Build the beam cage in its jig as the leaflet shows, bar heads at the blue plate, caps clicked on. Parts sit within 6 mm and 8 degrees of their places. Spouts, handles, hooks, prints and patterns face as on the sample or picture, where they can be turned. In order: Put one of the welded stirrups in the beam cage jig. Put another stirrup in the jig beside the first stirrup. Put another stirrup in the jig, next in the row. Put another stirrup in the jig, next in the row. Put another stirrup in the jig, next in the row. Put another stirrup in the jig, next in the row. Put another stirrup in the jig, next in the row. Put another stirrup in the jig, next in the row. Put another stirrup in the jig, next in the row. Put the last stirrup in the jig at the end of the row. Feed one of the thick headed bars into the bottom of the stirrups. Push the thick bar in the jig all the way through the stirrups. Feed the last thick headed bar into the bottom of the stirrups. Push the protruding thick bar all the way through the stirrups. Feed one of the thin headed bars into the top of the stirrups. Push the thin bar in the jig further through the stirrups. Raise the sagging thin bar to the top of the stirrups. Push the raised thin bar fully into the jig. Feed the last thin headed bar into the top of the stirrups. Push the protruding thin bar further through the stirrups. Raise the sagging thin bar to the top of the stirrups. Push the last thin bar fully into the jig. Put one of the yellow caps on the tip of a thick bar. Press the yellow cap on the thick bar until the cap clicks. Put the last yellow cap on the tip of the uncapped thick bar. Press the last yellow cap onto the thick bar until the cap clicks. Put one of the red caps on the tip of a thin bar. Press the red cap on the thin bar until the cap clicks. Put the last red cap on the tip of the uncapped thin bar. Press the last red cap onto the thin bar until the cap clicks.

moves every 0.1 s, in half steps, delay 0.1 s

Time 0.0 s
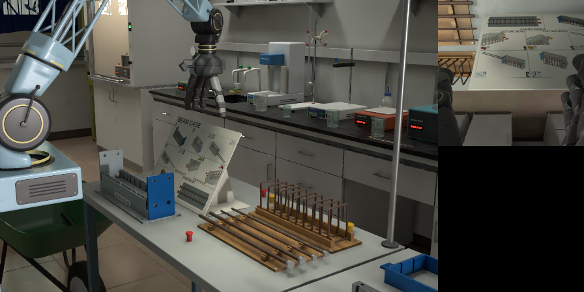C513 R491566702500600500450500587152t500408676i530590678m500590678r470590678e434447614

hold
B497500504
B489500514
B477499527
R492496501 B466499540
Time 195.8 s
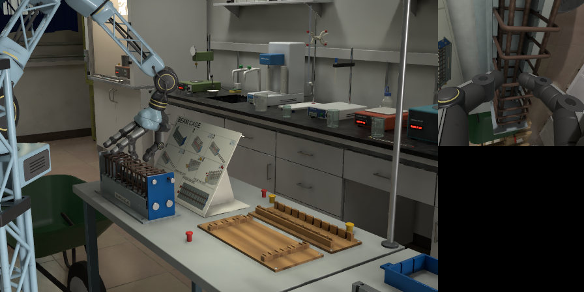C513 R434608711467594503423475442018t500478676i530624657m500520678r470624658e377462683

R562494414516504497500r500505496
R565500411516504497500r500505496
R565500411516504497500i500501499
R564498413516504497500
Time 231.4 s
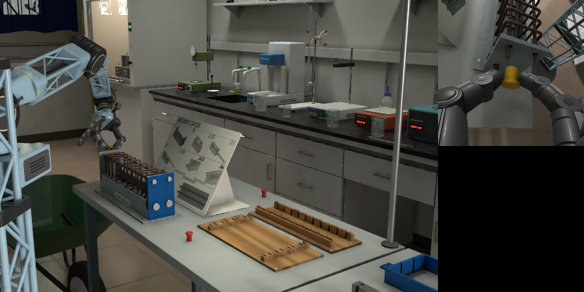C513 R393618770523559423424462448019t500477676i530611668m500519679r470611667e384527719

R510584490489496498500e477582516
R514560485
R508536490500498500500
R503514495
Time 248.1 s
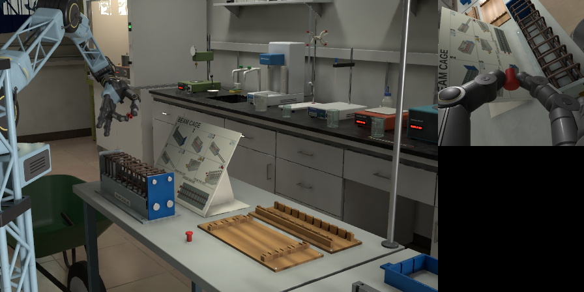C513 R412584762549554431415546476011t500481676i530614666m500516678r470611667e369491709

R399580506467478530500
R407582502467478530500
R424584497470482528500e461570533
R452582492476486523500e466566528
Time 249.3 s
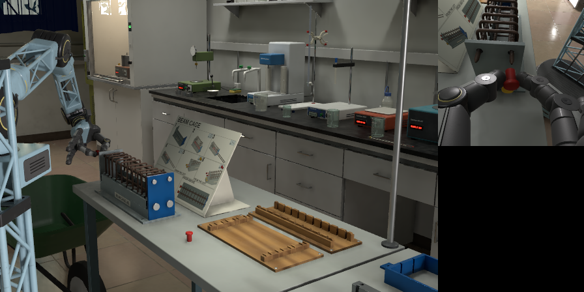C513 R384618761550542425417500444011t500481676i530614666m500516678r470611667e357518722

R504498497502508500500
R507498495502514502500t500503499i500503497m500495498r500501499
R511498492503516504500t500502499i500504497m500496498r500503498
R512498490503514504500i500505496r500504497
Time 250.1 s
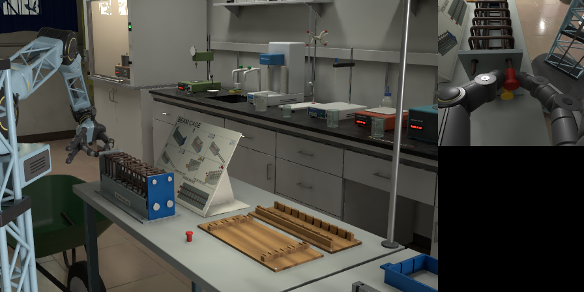C513 R387618757541545420411500454012t500481676i530616664m500516678r470616664e363515720

Rt500501500i500505496
Rr500502498
hold
R505500493r500506495
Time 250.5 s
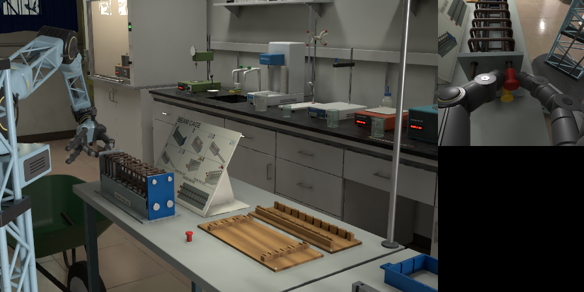C513 R387618756541545420411500454012t500481676i530620661m500516678r470616665e363515720

R508500488t500502499i500501499
Rm500497499
hold
hold
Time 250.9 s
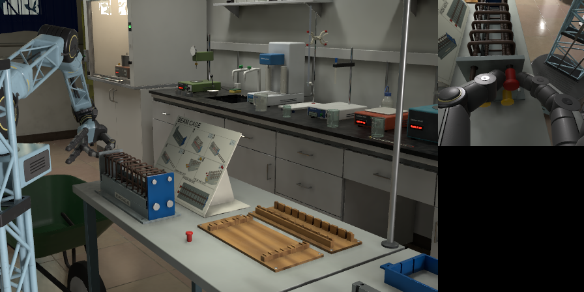C513 R388618755541545420411499454012t500481676i530620661m500516678r470619662e364514720

Rt500501500i500501499m500499500r500501499
Rt500500501i500501499m500499500r500499500
Rt500499500i500501499m500501500
R500498500t500499500r500502499
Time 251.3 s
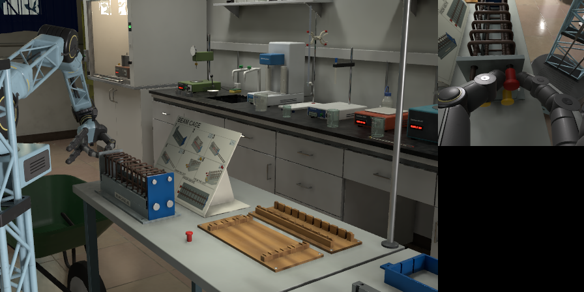C513 R388618755541545420411499454013t500481676i530619662m500517679r470618663e364514720

R500486500500502500500t500499500m500501500
R500476500502502498500t500498500m500502500
R502476498509506494500t500495500i500504497m500505500r500503497
R500480498517510491500t500492500i500505495m500508500r500504497
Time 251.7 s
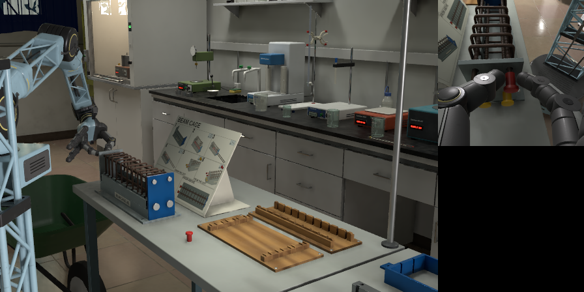C513 R388615755540545420411500455015t500479676i530617663m500518679r470618663e364512719

R502480498524514488500t500490499i500506495m500510499r500505496
R502476500532518484500t500488499m500511499
R500472498539526481500t500489500i500503497m500511500r500502498
R501472496547532477500t500492500r500501499
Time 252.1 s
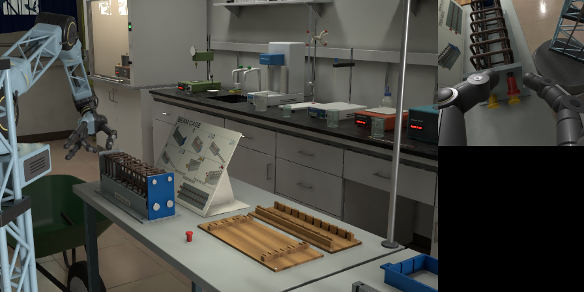C513 R388611755537555425407516466034t500470676i530624658m500528678r470623658e364502715

R503476493549538479500i500501499r500501499
R504482491549544481500r500503497
R506490491550548483500i500503497
R506494489548548485500i500504496
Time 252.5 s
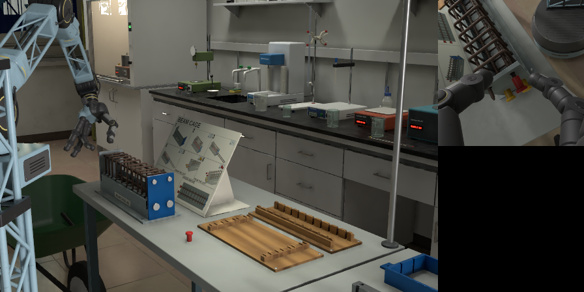C513 R389607754529574439407538502049t500463676i530622660m500535678r470622659e365484705

R506494487548548485500
R504496489548548485500i500503497
R503500491543546490500
R503506493536542496500
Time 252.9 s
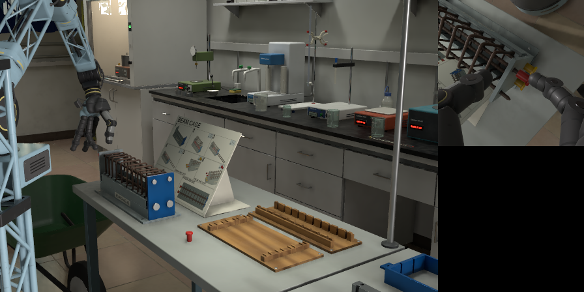C513 R390606752520590460422539549050t500462676i530621660m500535678r470622659e365468692

R503510495530536499500
R502512498524530500500i500503497
R502508498516522499500
R502506498510514500500
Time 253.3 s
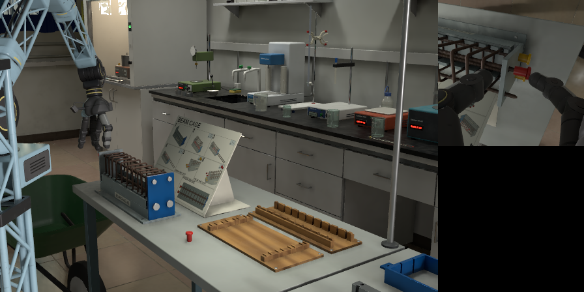C513 R390608751514596478441526576050t500462676i530620661m500535678r470622659e365461685

R500502500i500503497
Ri500503497
Ri500503497
Ri500503497
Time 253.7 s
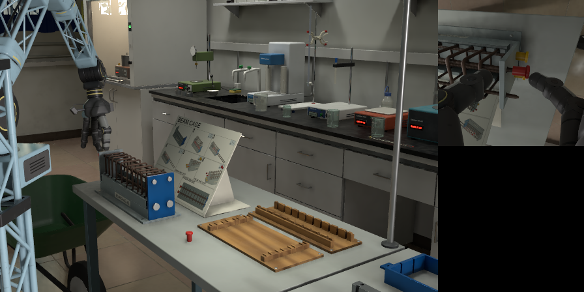C513 R390609751513597481446523581050t500462676i530617664m500535678r470622659e365459684

R500502500
R500514500i500505496
R500524500
R500528500
R498524500i500505496
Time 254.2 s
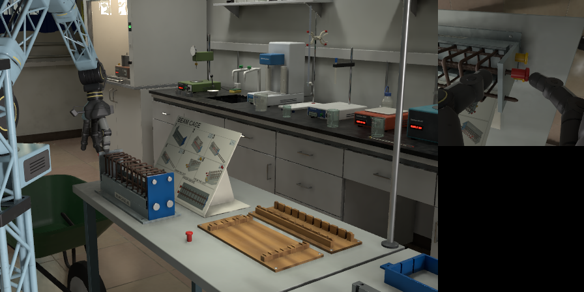C513 R390613751513597481446523581050t500462676i530620662m500535678r470622659e365462686

R498520500i500505496
R500514502
R500512500t500501500
hold
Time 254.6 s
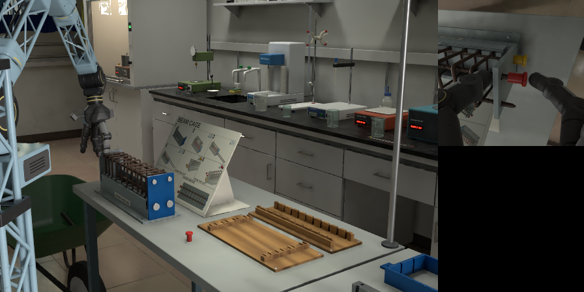C513 R390615752513597480446524581051t500461676i530624658m500535678r470622659e365463688

hold
Rm500493502
Rm500484496
Rm500484496
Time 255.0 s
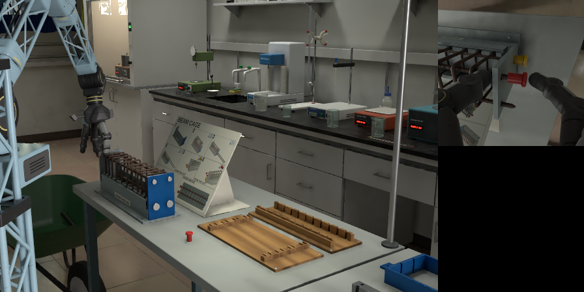C513 R390615752514597480446524581050t500461676i530625657m500535679r470622659e364463688

Rm500484495
Rm500485495
Rm500485494
Rm500486495
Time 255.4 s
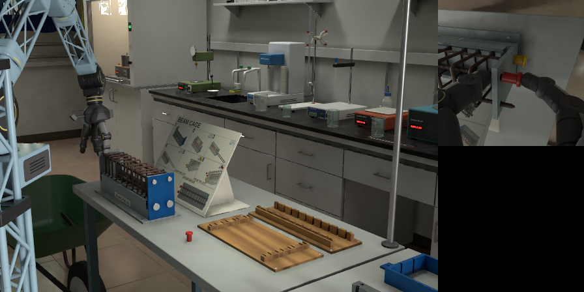C513 R390615752514597480446525581039t500460676i530625657m500522676r470622659e364463688

Rt500504500m500488495
Rm500489496
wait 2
Rt500502500m500495498r500502498
Rt500499500m500499500r500501500
Rm500501500
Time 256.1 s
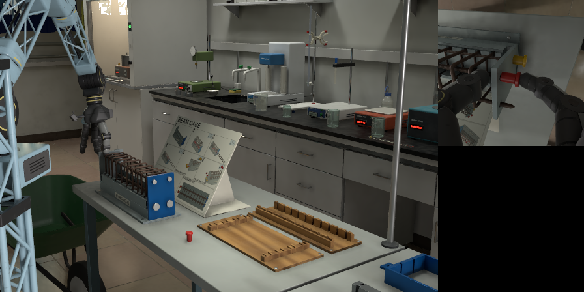C513 R390615752514597480446525581039t500458676i530625657m500521676r470622660e364463688

Rt500499500
R504500497m500501500r500500501
R502486498r500501500
R502464498t500498501r500499501
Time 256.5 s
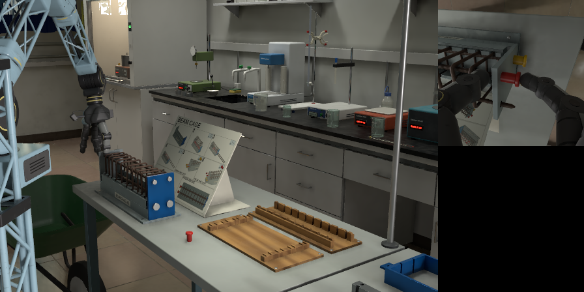C513 R390615752513597480446524581041t500458675i530625657m500523676r470623659e365463688

R503444495502504502500t500499500
R511436484502518502500t500501500m500501500r500501499
R525434467502534500500t500502500m500506501r500502498
R544446439502548500500t500503500m500510501
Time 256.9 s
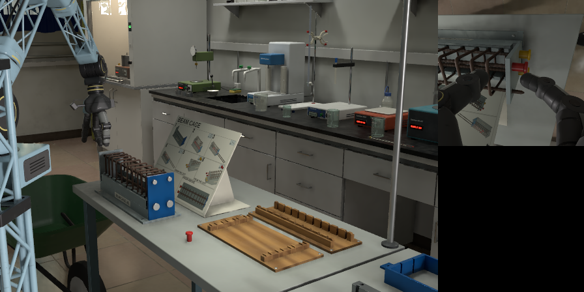C513 R392603749511598481453522586043t500457676i530625657m500523676r470622659e365457681

R558462416500558500500t500503500m500509502r500502498
R570478402500564500500t500503500m500506501
R575488395498568498500t500504500m500503501
R574494393495568497500m500502500
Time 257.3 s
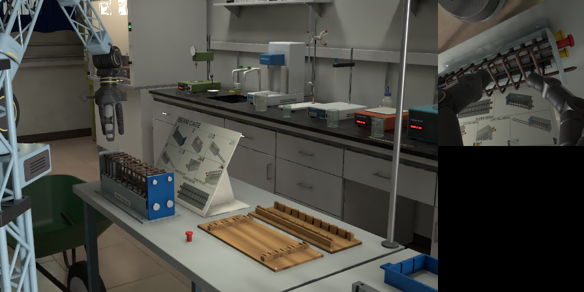C513 R407595728501598479502521598049t500461676i530625657m500533678r470624657e369448667

R574498393493568497500t500503500
R574504393491568497500m500501500
R576506393491568497500
R575508395489566496500
